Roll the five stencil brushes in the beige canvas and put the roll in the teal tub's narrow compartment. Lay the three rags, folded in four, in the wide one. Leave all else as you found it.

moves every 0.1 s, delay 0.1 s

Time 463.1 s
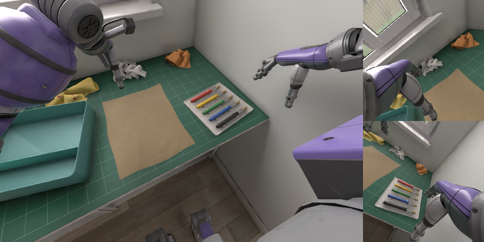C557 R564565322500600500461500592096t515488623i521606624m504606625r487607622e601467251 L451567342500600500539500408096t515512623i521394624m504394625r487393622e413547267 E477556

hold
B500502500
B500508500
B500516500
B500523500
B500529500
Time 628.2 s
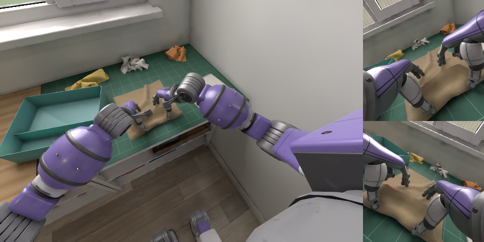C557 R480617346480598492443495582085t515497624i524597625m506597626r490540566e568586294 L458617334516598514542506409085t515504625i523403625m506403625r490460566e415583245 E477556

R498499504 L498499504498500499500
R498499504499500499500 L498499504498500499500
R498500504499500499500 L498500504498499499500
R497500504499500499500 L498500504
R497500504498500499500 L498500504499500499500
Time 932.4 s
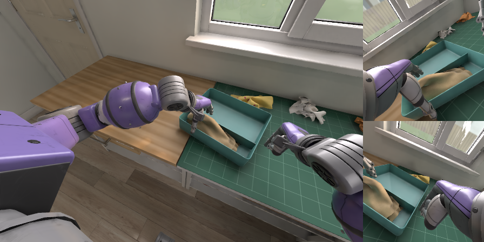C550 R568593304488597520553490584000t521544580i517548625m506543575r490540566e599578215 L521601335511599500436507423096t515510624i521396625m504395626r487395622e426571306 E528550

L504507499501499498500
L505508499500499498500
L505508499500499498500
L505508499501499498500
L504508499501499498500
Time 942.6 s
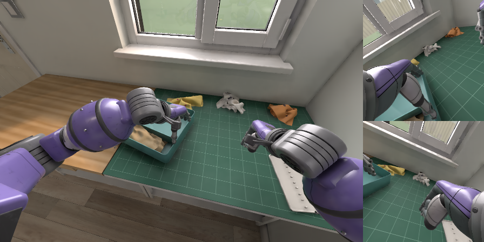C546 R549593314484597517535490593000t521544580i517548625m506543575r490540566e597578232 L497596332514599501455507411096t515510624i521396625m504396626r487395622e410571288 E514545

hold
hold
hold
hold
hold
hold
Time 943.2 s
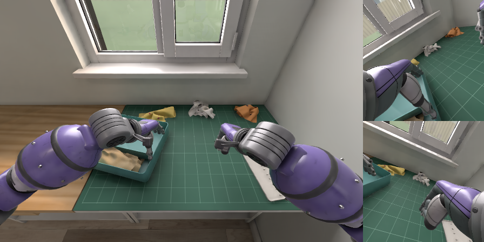C541 R533596326481597513514490598000t521544580i517548625m506543575r490540566e598582257 L479600332513599504476507403096t515510624i521396625m504396626r487395622e403574269 E504542

Rt500500501i500501501
Rt499500511i499512503m500500506r500500502
Rt497488533i500526504m499504524r500497516
Rt495462542i501545502m498528544r498517544
Rt496450531i504543499m498552542r497549552
Rt497458511i502529497m499551525r498563536
Rt499477498i503516496m500532506r499550511
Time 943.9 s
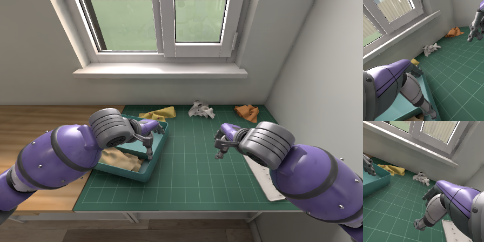C541 R533596326481597513514490599069t516503626i519594628m504580624r487569619e598582257 L479600332513599504476507403096t515510624i521396625m504396626r487395622e403574269 E504542

Rt499491497i502509497m500517499
Rm500509499r500510498
Rm500506500r500504499
Rt500499500i500501500
L499500504t500492501i500508501m500505500r500506500
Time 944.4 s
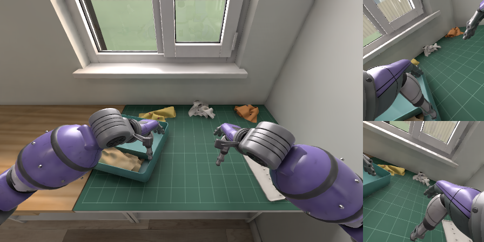C541 R533596326481597513514490598096t515488623i521606624m504606625r487607621e598582257 L479600332513599504476507403096t515510624i521396625m504396626r487395622e403574269 E504542

L497499512501499500500t500486501i500514501m500511500r500511500
L494498523502497500500t500487500i500513500m500511500r500512500
L491497532503496501500t500490500i500510500m500511500r500512500
L489496538503495501500t500490500i500511500m500512500r500512500
L490496540503495500500t500493500i500511500m500512500r500512500
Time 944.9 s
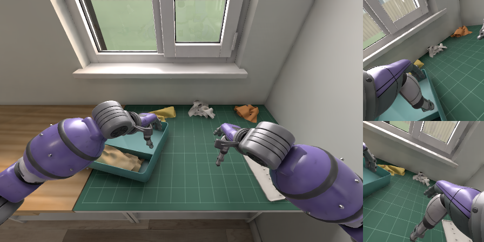C541 R533596326481597513514490598096t515488623i521606624m504607625r487607621e598582257 L476599343512599507480509402068t515494625i521413626m504410626r487411622e405574272 E504542

L489496540503495500500t500495500i500504500m500511500r500505500
L489497540503495500500t500497500i500504500m500505500r500505500
L489497540504495501500t500497500m500503500
L491498539504495501500t500497500
L492499538503495501500t500499500
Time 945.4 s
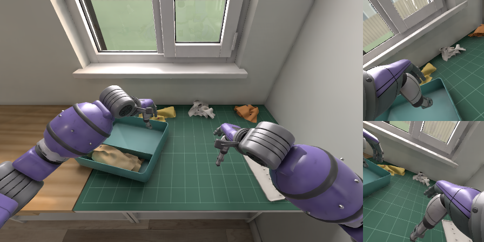C541 R533596326481597513514490598096t515488623i521606624m504607625r487607621e598582257 L470597364511599513489514402049t515487625i521422626m504422626r488421622e411573279 E504542

L493501538503495500500t500495499i500503499m500502499e515494516
L494504536503496501500t500498500i500500499m500501500e515493515
L495506536502497501500i500499500
L497508534502497501500m500499500
L498511534501497501500
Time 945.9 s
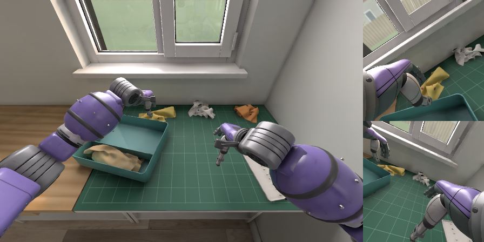C541 R533596326481597513514490598096t515488623i521606624m504607625r487607621e598582257 L467599383509598517495517402046t515484624i521423625m504423625r488422622e420570288 E504542

L499512531501497501500
L499512527501497500500
L499513521502497500500
L499513516
L499514512
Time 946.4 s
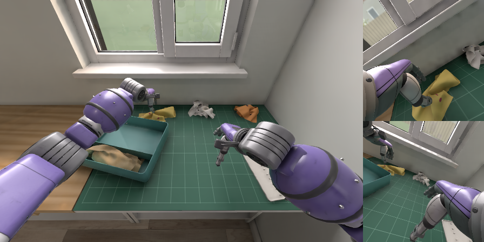C541 R533596326481597513514490598096t515488623i521606624m504607625r487607621e598582257 L466605397507598519500519402046t515484625i521422625m504422625r488422622e432567295 E504542

L500515507
L501516503
L500515501
L500516500
L500516500
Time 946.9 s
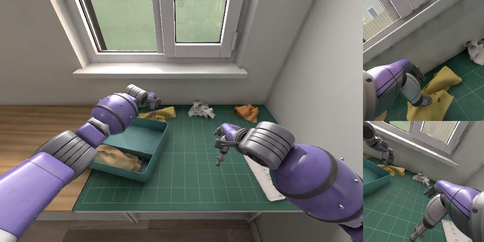C541 R533596326481597513514490598096t515488623i521606624m504607625r487607621e598582257 L466612400507598519500519402046t515484625i521422625m504422625r488422622e437567296 E504542

L500516500
L500515500
L500513500
L500511500
L500507500
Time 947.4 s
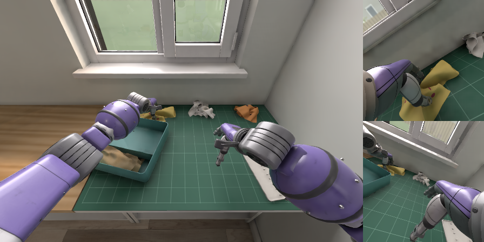C541 R533596326481597513514490598096t515488623i521606624m504607625r487607621e598582257 L466620400507598519500519402046t515484625i521422625m504422625r488422622e440569296 E504542

hold
hold
hold
Lt500495500i500505500m500505500r500505500
hold
Lt500495500i500505500m500505500r500505500
